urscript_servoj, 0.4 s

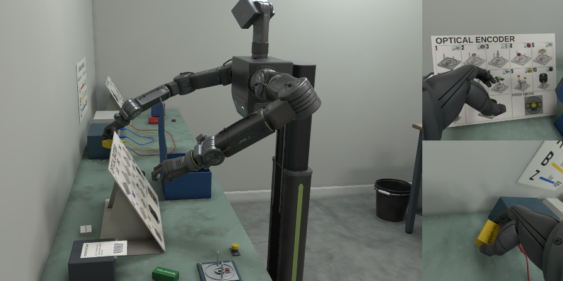R joints 70 48 -90 76 39 -56 102, 650 -336 103, 20 18 -96, 68 -74 0, 30, tips 13 9 105, 13 66 105, 5 37 54, -8 34 49, -18 33 44. L joints 8 95 -44 116 107 3 21, 450 332 170, 22 -63 -74, -97 -21 -12, 50, tips 13 -8 105, 20 -70 105, 5 -71 105, -8 -34 56, -18 -33 50. Torso joints 782. Base. Camera 567 1651 655, -19 -95 -26, -98 19 2
servoj([1.2212, 0.8347, -1.5751, 1.3300, 0.6837, -0.9706, 1.7722]) # right
rq_move(160) # right
set_thumb([0.013, 0.009, 0.105]) # right
set_index([0.013, 0.066, 0.105]) # right
set_middle([0.005, 0.037, 0.054]) # right
set_ring([-0.008, 0.034, 0.049]) # right
set_little([-0.018, 0.033, 0.044]) # right
servoj([0.1400, 1.6566, -0.7631, 2.0299, 1.8758, 0.0493, 0.3738]) # left
rq_move(97) # left
set_thumb([0.013, -0.008, 0.105]) # left
set_index([0.020, -0.070, 0.105]) # left
set_middle([0.005, -0.071, 0.105]) # left
set_ring([-0.008, -0.034, 0.056]) # left
set_little([-0.018, -0.033, 0.050]) # left
set_torso([0.782])
set_base([0.000, 0.000, 0.0000])

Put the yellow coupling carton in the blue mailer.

servoj([1.2330, 0.8483, -1.5754, 1.3502, 0.6959, -0.9829, 1.7648]) # right
rq_move(208) # right
set_thumb([0.014, 0.022, 0.103]) # right
set_index([0.014, 0.054, 0.104]) # right
set_middle([0.005, 0.038, 0.052]) # right
set_ring([-0.008, 0.035, 0.048]) # right
set_little([-0.018, 0.035, 0.043]) # right
servoj([0.1397, 1.6575, -0.7633, 2.0301, 1.8759, 0.0499, 0.3738]) # left
rq_move(96) # left
set_little([-0.018, -0.033, 0.049]) # left
set_base([0.000, 0.000, -0.0001])
